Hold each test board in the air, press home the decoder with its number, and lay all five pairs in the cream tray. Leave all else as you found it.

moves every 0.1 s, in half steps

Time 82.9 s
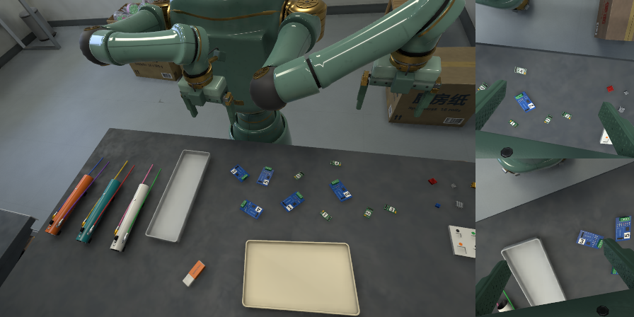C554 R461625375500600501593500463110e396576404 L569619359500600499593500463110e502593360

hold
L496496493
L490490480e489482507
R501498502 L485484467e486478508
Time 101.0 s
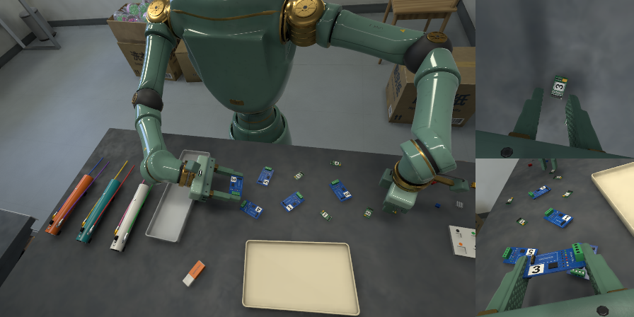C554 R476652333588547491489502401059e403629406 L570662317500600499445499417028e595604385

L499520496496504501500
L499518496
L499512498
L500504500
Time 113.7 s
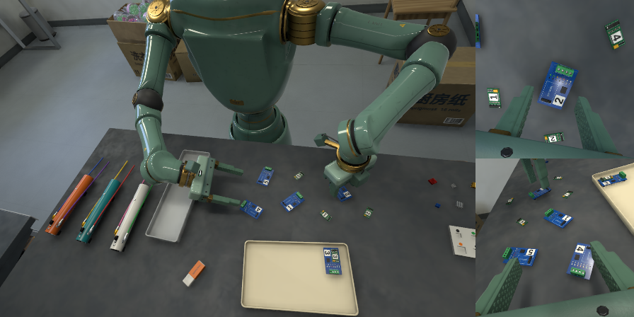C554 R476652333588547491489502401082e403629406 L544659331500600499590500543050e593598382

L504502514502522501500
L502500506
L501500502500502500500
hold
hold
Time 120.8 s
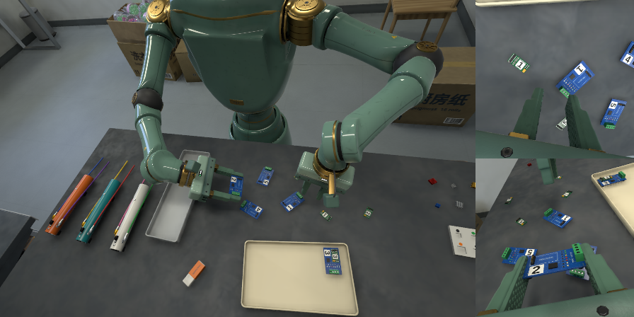C554 R476652332587548491489502401059e404628406 L525650322482598501410483541028e583600372

L634540475494524479500
L632538473495524481500
L622536476497524480500
L596530481498518484500
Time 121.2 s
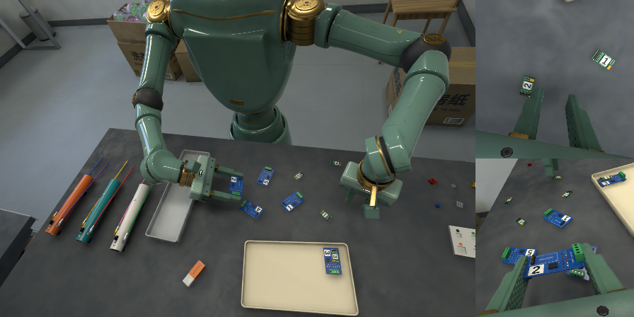C554 R476652332587548491489502401059e404628406 L552658317496600501417496556028e589600378

L569522488497512488500
L538512494498508494500
L514504498
L502500499499500498500
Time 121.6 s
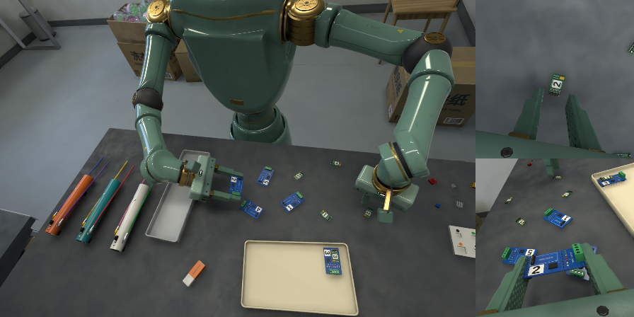C554 R476652332587548491489502401059e404628406 L559660316499600500420499560028e591600380

hold
hold
hold
L498508501498502501500
L500518500497502503500
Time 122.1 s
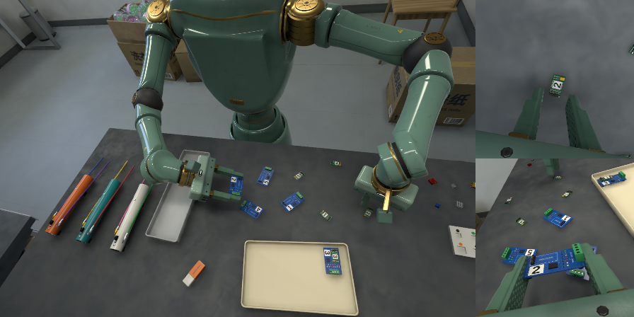C554 R476652332587548491489502401059e404628406 L559661316500600500420500560028e591601380

L502524499497502503500
L502522499496502501500
L500514500498502501500
L499504502
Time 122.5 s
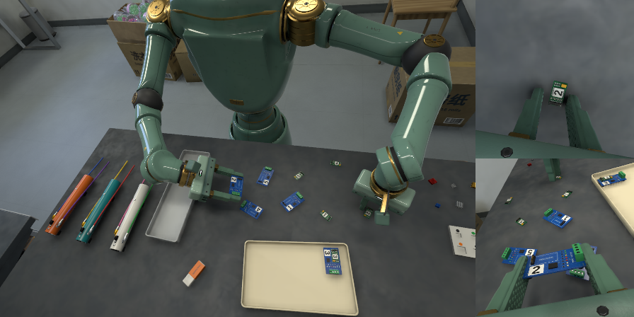C554 R476652332587548491489502401059e404628406 L559665316499600498421501561028e591602381

hold
R500500500 L499500502500500500473
hold
hold
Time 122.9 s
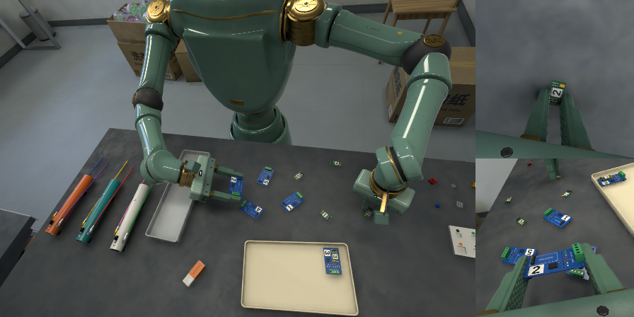C554 R476652332587548491489502401059e404628406 L559665316499600498421501561014e591602381

hold
hold
hold
L500486500
L498468501
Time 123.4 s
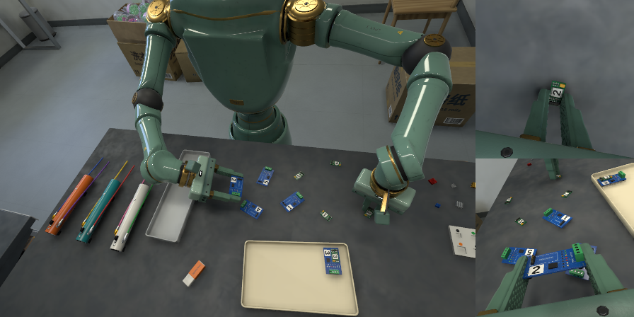C554 R476652332587548491489502401059e404628406 L559664316499600498421500561015e591602381

L488454503499498502500
L471452508499494504500
L440458516503488510500
L409468524504482515500e488490487
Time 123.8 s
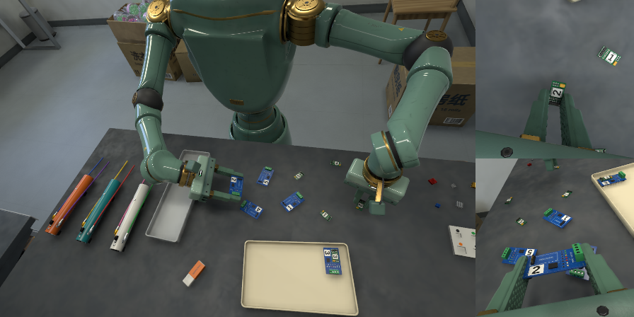C554 R476652332587548491489502401059e404628406 L549655318493600498417496556015e591600380

L386470530505478517500
L375468535507476519500
L369468537508476521500
L369466535508476523500
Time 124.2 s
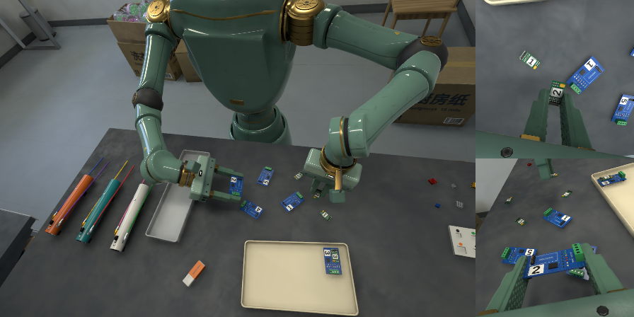C554 R476652332587548491489502401059e404628406 L522648325480598500410481540015e586599375

L369466535510474522500
L367468536511474520500
L369476535511476520500
L373484536511478520500e448512466
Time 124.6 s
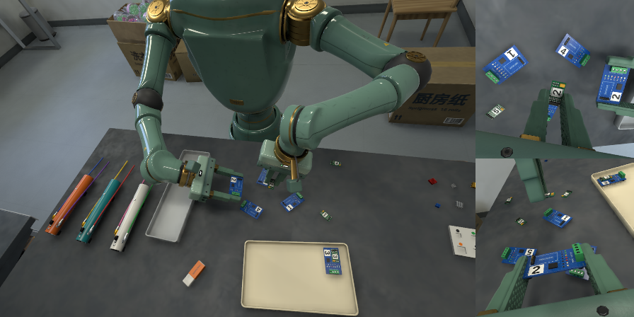C554 R476652332587548491489502401059e404628406 L498642331467594503408468523015e576601367

L390496531509480518500
L411508524508484514500
L442516515505492509500
L469516508502496506500
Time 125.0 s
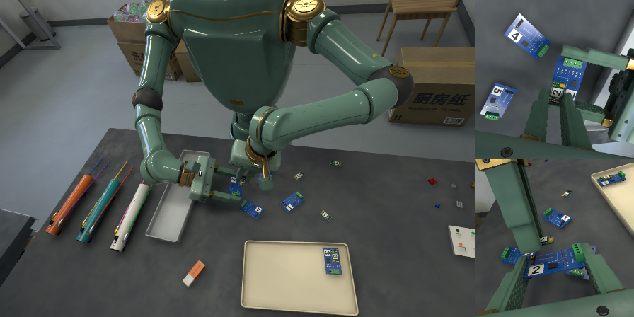C554 R476652332587548491489502401059e404628406 L478644336457590504410457511015e566605362

L488510503
hold
hold
hold
L501502502499500498500
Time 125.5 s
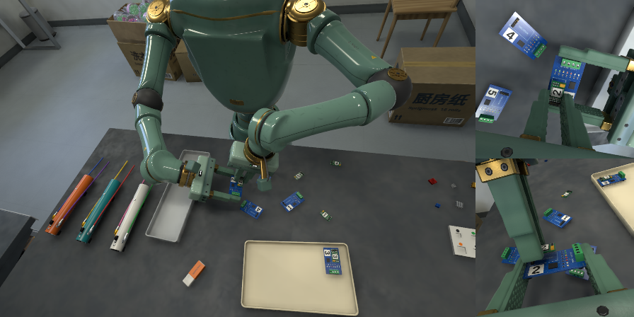C554 R476652332587548491489502401059e404628406 L477645336456590504411456510015e566606362

L499504502
L496506501499500498500
L496506501
L497506503
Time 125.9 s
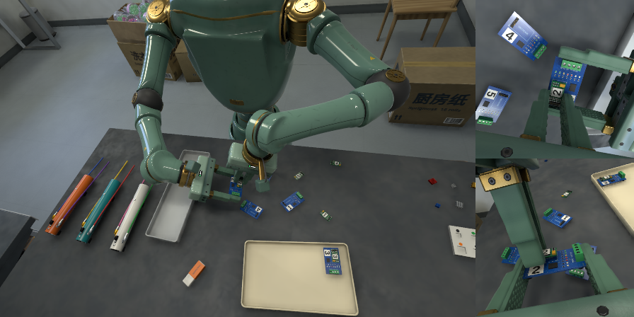C554 R476652332587548491488502401059e404628406 L476646336458591504410457510015e565606361

L499504502
hold
hold
L498506501
L496510501
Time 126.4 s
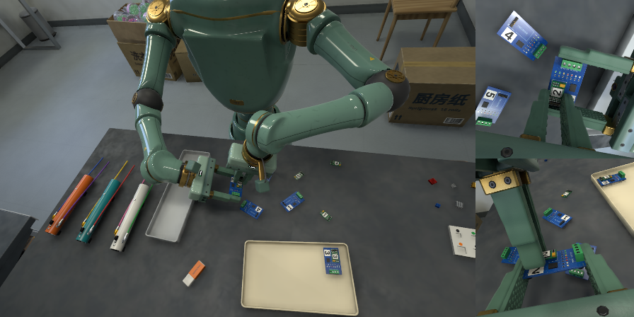C554 R476652332587548491489502401059e404628406 L476647336458590504410457510015e565607361

L492516502
L490520503
L490520503
L493520504
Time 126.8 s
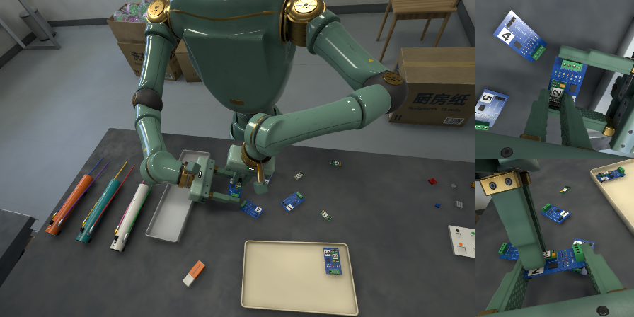C554 R475653332587549490489501401059e403629406 L475649336457590504410457510015e564608361

hold
hold
L499508502
L501500502
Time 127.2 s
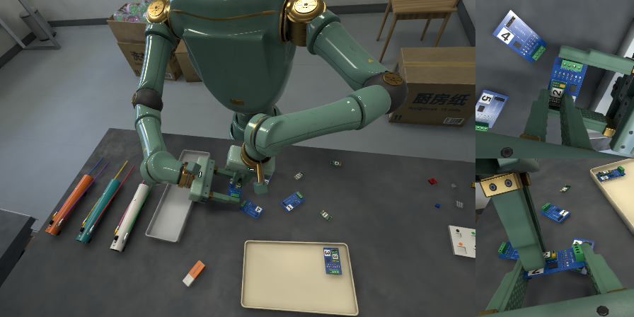C554 R475653332587549490488501401059e403629406 L475649336457590504410457510015e564608361

L504492501
L507488502
L506490500
hold
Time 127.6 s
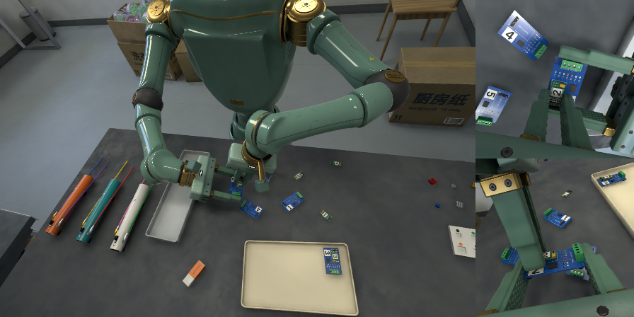C554 R476651332587548491489502401059e404628406 L476647336458591504410458510015e565607361

L502496499
hold
hold
R499500502500500500523
hold
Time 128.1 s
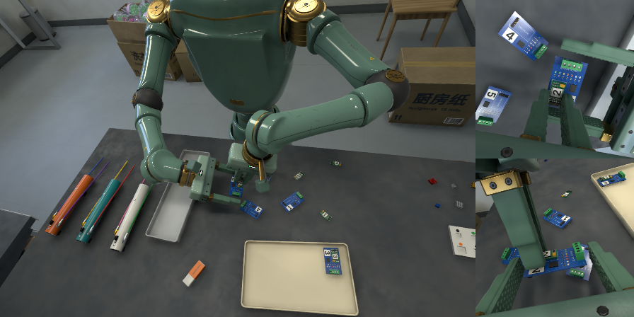C554 R476651332587548491488502401082e404628406 L476646336458591504410458510015e565606361

hold
hold
L504490499
L512478497
L527474485499500496500
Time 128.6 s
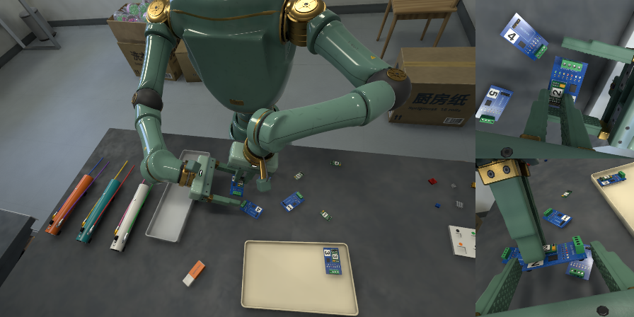C554 R476652332587548491488502401082e403628406 L477644335458591504410458510015e566606362

L542478464499500488500
L559490441499500482500
L573504418498498476500
L584518405497498472500
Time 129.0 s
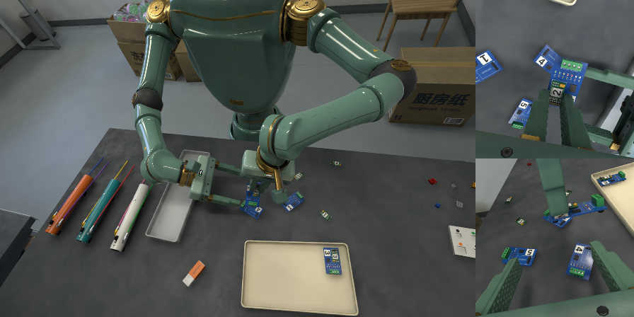C554 R476652332587548491488502401082e403628406 L490642323468595503406468510015e566600361

L592532401496498470500
L594544401496498470500
L592550401494498470500
L583548409495498472500
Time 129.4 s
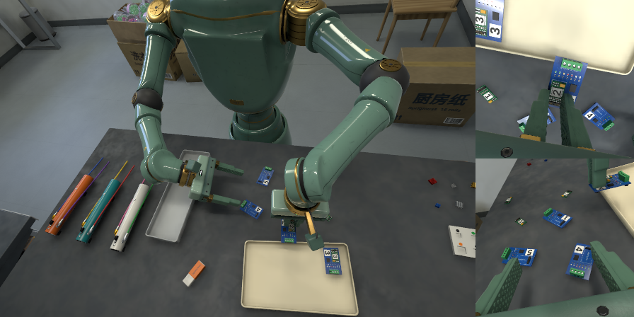C554 R476652332587548491488502401082e403628406 L510651302489599502401489509015e559598358

L567542426496500476500
L548530448495500483500
L526516472
L510506489497500495500
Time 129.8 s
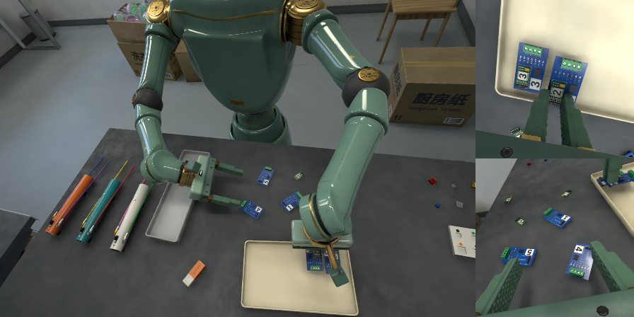C554 R476652332587548491488502401082e403628406 L520658291501600500400501509015e551599356

L503502497
hold
hold
hold
hold
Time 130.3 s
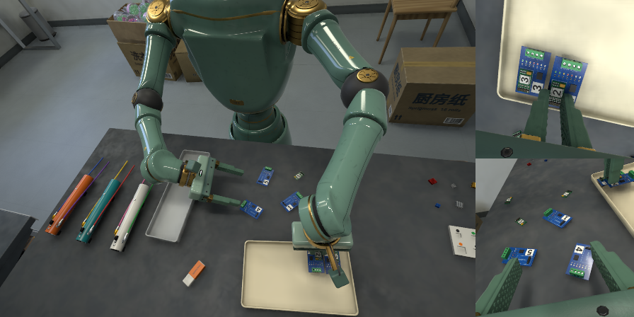C554 R476652332587548491488502401082e404628406 L521658290502600499400502509015e550599356

L499506502
L499514502501500502500
L498518501
L498518501
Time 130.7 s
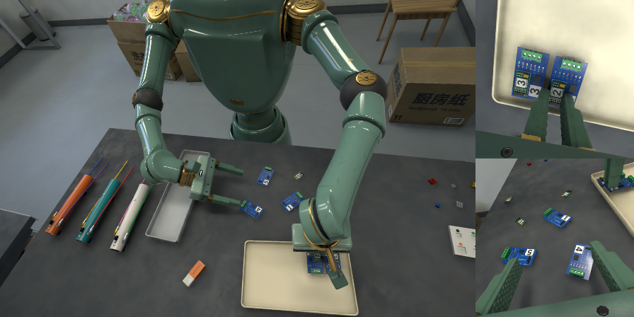C554 R476652332587548491488502401082e404628406 L521662290501600500400501509015e550601356

L499512502
L501504502500500500510
L501500502500500500506
hold
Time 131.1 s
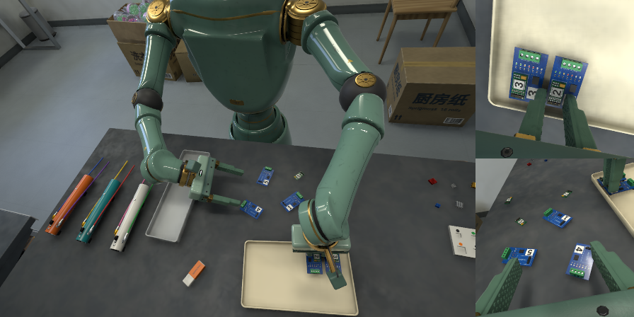C554 R476652332587548491488502401082e404628406 L520663290501600499400501508021e550602356

hold
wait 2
L500482500
L499468504500502500529
L495462520500512500500
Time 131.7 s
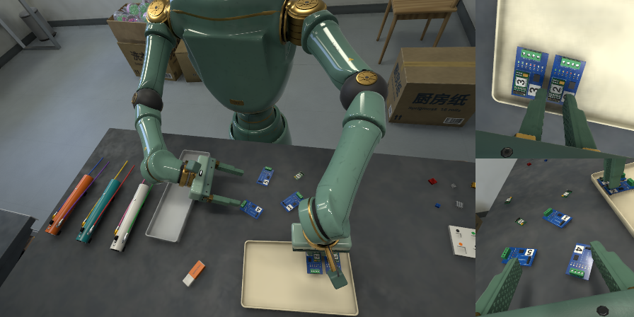C554 R476652332587548491488502401082e403628406 L520660291501600499400501509032e551600356

L492464541502528499500
L484476571502552501500
L477490599503572503500
L473498615503582503500
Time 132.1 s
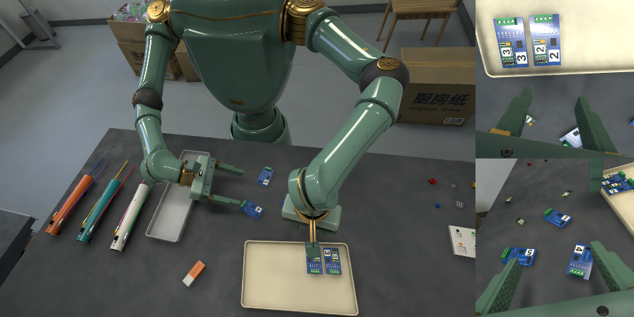C554 R476652332587548491488502401082e404628406 L516655304501600499410501543050e562597360

L473502615502582501500
L477512593502566501500
L485522566504546501500
R500500500 L491522537504524501500
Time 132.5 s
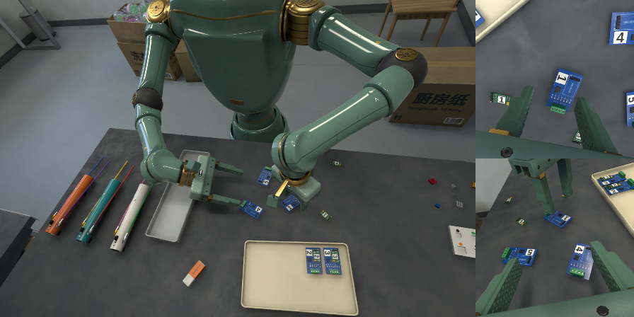C554 R476652332587548491488502401082e404628406 L511657324500600499440501580050e571597364

L496514516502510501500
hold
hold
hold
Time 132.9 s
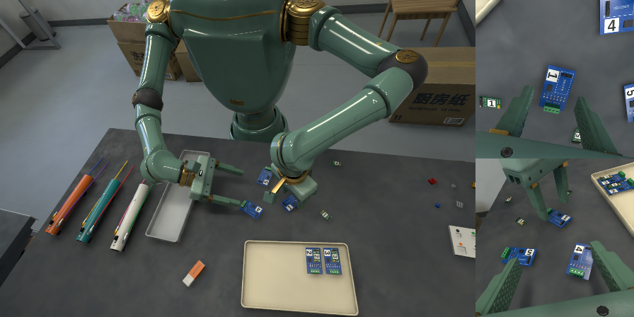C554 R476652332587548491488502401082e404628406 L511659326500600500444500583050e571598364

L500508500
L498518501499502502500
L498526501
L499528502499502502500
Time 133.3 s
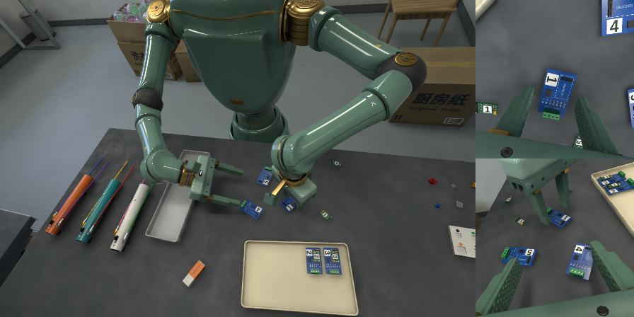C554 R476652332587548491488502401082e404628406 L511663326499600499445500583050e571599364

L501518502
L500506500
hold
hold
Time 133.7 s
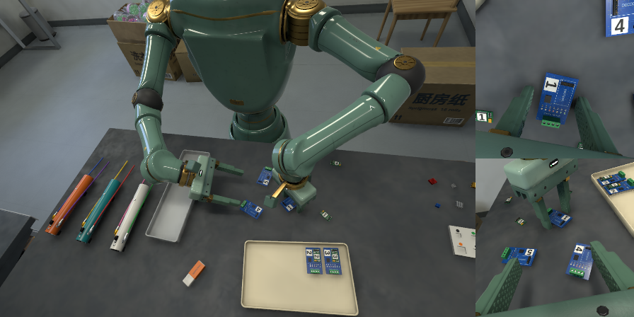C554 R476652332587548491488502401082e404628406 L510665326498600499445500584050e571601364

L501498502500500500460
L501498502500502500460
L501498502500500500465
L500498500500500500500
hold
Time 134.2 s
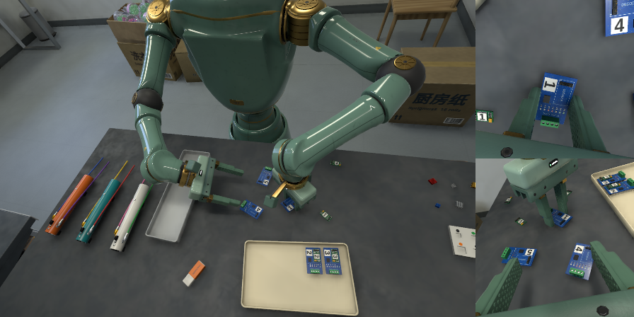C554 R476652332587548491488502401082e404628406 L510665326498600499446500584034e571601364

hold
hold
L501484502
L499468502
L494456502501510502500
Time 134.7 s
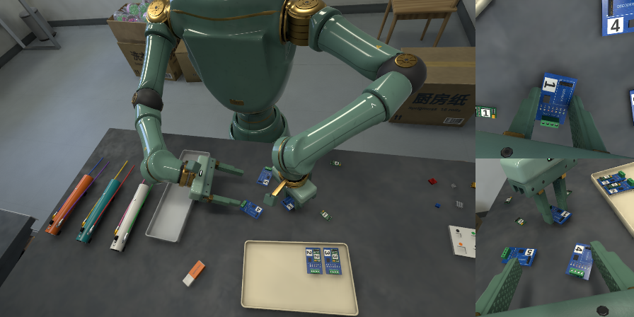C554 R476652332587548491488502401082e404628406 L510662326498600499446500584034e571599364

L488454503499522504500
L476462504498546509500
L465470507499568513500
L455472508496586516500
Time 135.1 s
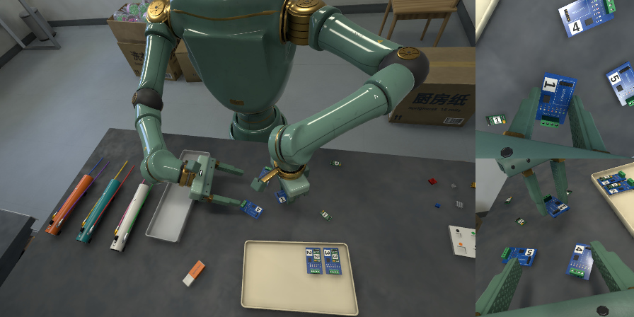C554 R476652332587548491488502401082e404628406 L506654326492600499476499597034e571596364

L449472510493594519500
L447470510491598519500
L447470510487598520500
L447470510483598521500
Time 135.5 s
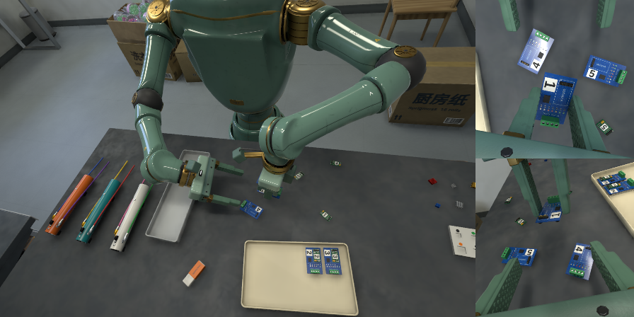C554 R476652332587548491488502401082e404628406 L494648328480598501545509589034e568594362

L447470512479598522500
L447474510477598521500
L449480510475596521500
L451490509472586520500
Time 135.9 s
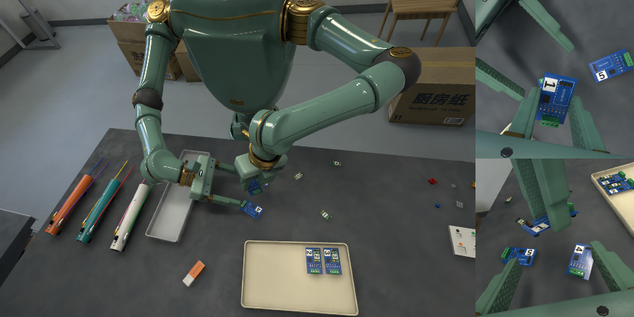C554 R476652332587548491488502401082e404628406 L483643330467594502589531534034e565594361

L455500510474574519500
L463512510481552513500
L473524507488530507500
L483522505495514503500
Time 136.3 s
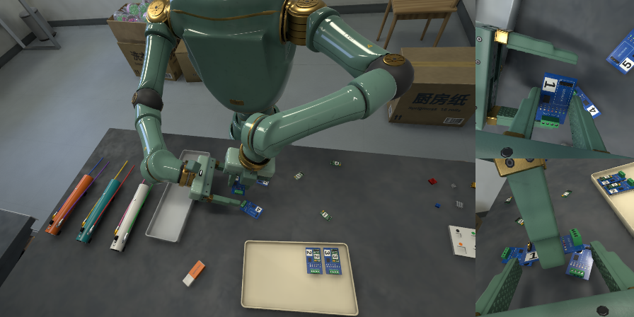C554 R476652332587548491488502401082e404628406 L475645331459591503591541491034e562596359

L490514503
L496506501
hold
hold
hold
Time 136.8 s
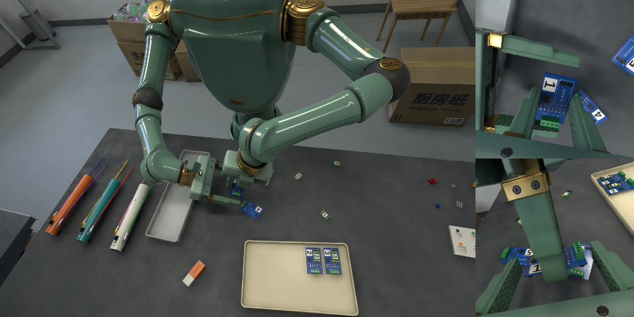C554 R476652332587548491488502401082e404628406 L473647331459591503590541489034e561597359

R502498501500500500460
R502498501500500500460
R502498499500500500460
R501498502500500500460
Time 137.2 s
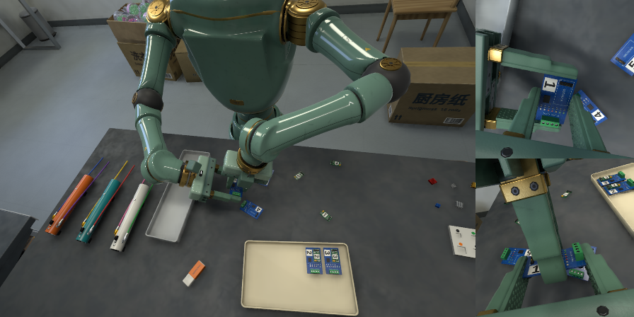C554 R476652332587548491488502401059e404628405 L474647331459591504590541489034e561597359

R501498502500500500490 L500500500498500501512
R501498502500500500490
R501498502500500500490
L501498502
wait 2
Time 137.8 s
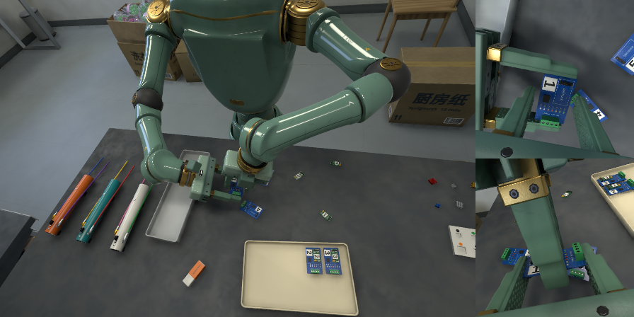C554 R477651332587548491488502401059e404628406 L474647331459591503590541489046e561598359

hold
L506484500500498500500
L518472497501496498482
L539470492504490493500
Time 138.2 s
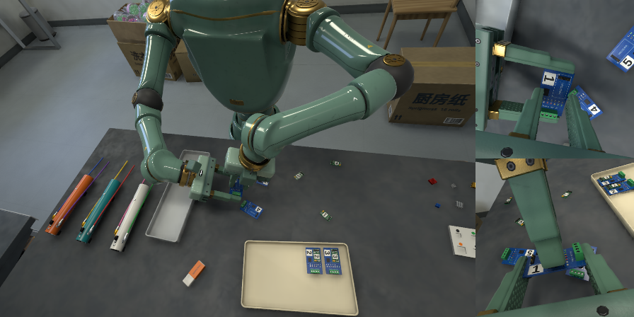C554 R476651332587548491488502401059e404628406 L476644331460591503591540492028e562596360

L561476482507482488500
L589490470509470481500
L612508464512458474500
L624528459511450470500
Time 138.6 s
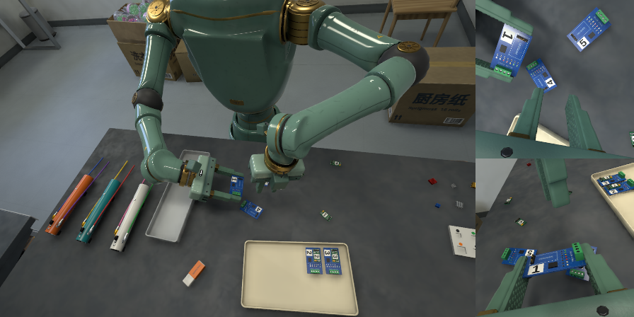C554 R476651332587548491488502401059e404628406 L493643325470595502595529513028e569593363

L629542457508448469500e532492518
L629554457506448469500
L626560460504448470500
L607556467502456475500
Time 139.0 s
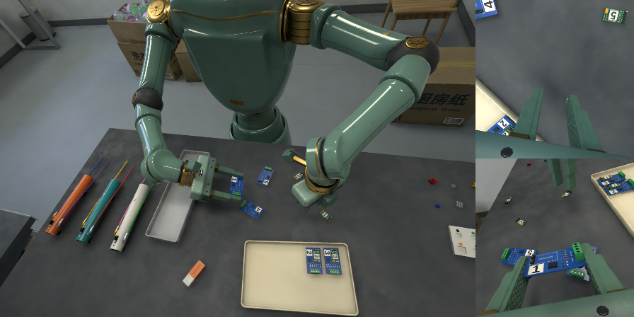C554 R477651332587548491488502401059e404628406 L523655316493600501584506553028e576593367

L580544474499468480500
L548526485499482488500
L521512494498492494500
L506504498
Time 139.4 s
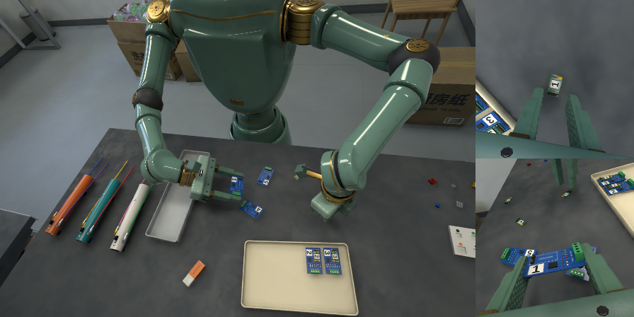C554 R477651332587548491488502401059e404628406 L532660313499600500578500563028e577595368

L500500500499498498500
hold
hold
L500508500498502501500
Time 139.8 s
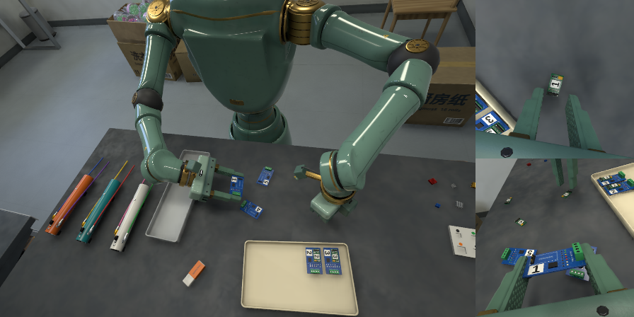C554 R477651332587548491488502401059e404628406 L532660313500600500577500564028e577595368

L500518500
L500524500499502502500
L498524501
L500516500501502502500
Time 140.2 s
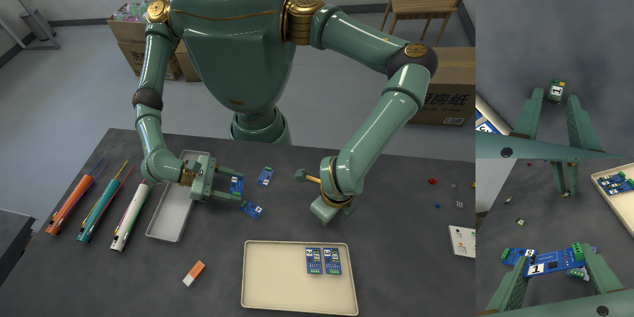C554 R477651332587548491488502401059e404628406 L532665313499600499578501563028e577597368

hold
hold
hold
L501500502500500500472
hold
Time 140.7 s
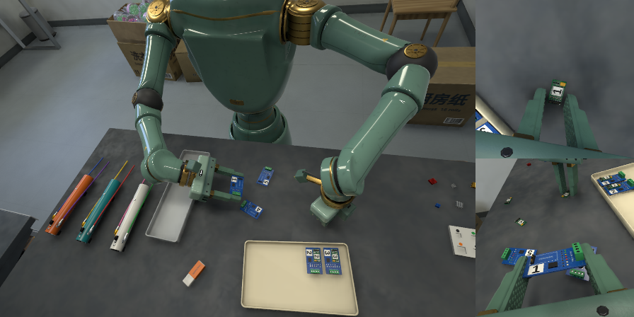C554 R476651332587548491488502401059e404628406 L532666313498600499578502562014e577597368

hold
hold
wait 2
L500486500
L498468501500498500500
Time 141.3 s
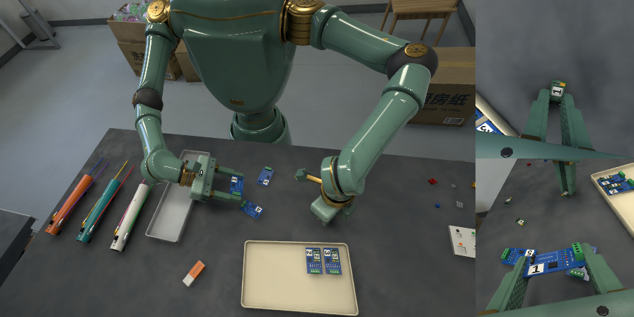C554 R477652332587548491488502401059e404628406 L532664313498600500578502562015e577597368

L491454505501490502500
L482452509501478504500
L465460518502454508500
L447470525505430511500
